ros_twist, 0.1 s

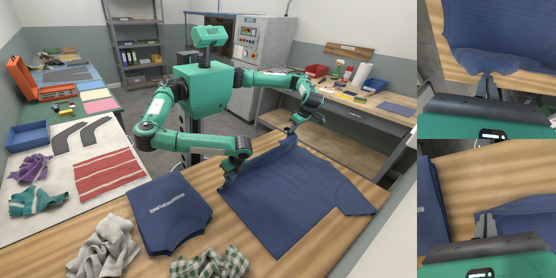R 568 -206 918, -31 -1 -95, 1 100 -1, 4. L 569 243 1003, -24 0 -97, -1 -100 0, 4. Base. Camera 1022 -647 1555, -66 48 -58, 57 82 3

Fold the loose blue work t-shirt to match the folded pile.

right_twist: {linear: {x: 0.095, y: -0.001, z: -0.087}, angular: {x: -0.01, y: 0.52, z: -0.01}}
right_gripper: {position: 0.002}
left_twist: {linear: {x: 0.100, y: 0.006, z: -0.089}, angular: {x: 0.00, y: 0.12, z: -0.01}}
left_gripper: {position: 0.002}
cmd_vel: {linear: {x: 0.000, y: 0.000}, angular: {z: 0.00}}
